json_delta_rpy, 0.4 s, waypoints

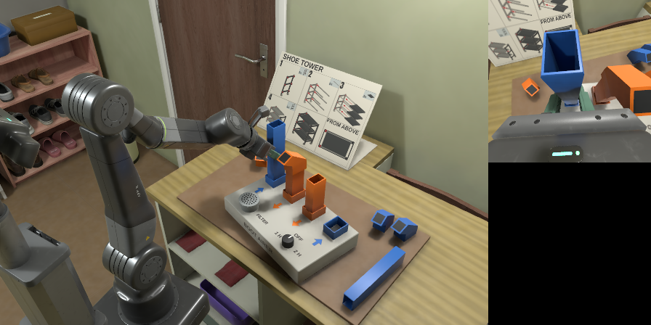R 519 -138 182, 63 -27 -73, -39 -92 0, 30. Base. Camera -361 -626 956, 65 44 -62, 53 -85 -5

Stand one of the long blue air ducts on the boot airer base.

{"arm": {"rotation": {"roll": 0.2, "pitch": 0.6, "yaw": 0.0}, "grip": 0.39}, "base": {"forward": 0.4, "left": 0.2, "turn_left": 0.0}}
